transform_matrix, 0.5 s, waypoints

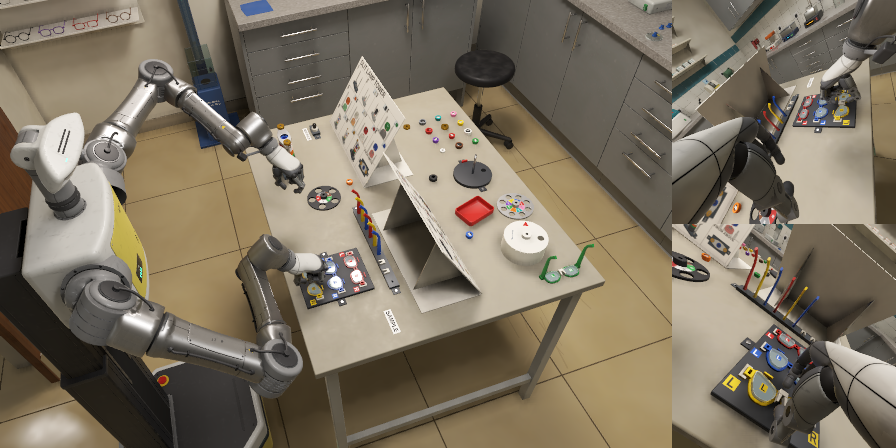R 548 1 23, 0 0 -100, 100 -1 0, 14, tips 16 29 122, 18 72 123, 7 48 77, -11 43 69. L 570 271 153, 0 -1 -100, -72 70 0, 15, tips 16 -29 122, 18 -72 123, 7 -47 80, -11 -44 71. Base. Camera 411 -930 1298, 16 65 -74, 95 -31 -7
right matrix: 0.011 1.000 0.002 0.548 1.000 -0.011 0.001 0.001 0.001 0.002 -1.000 0.023; gripper: 0.014; thumb: 0.016 0.029 0.122; index: 0.018 0.072 0.123; middle: 0.007 0.048 0.077; ring: -0.011 0.043 0.069
left matrix: -0.699 -0.716 -0.002 0.570 -0.716 0.699 -0.007 0.271 0.006 -0.003 -1.000 0.153; gripper: 0.015; thumb: 0.016 -0.029 0.122; index: 0.018 -0.072 0.123; middle: 0.007 -0.047 0.080; ring: -0.011 -0.044 0.071
base: 0.000 0.000 0.000

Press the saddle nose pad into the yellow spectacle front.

right matrix: 0.011 1.000 0.002 0.533 1.000 -0.011 0.001 -0.001 0.001 0.002 -1.000 0.022; gripper: 0.015; thumb: 0.016 0.028 0.122; middle: 0.006 0.047 0.080; ring: -0.011 0.043 0.071
left matrix: -0.699 -0.716 -0.001 0.570 -0.716 0.699 -0.006 0.271 0.005 -0.003 -1.000 0.153; index: 0.017 -0.071 0.123; ring: -0.011 -0.043 0.071
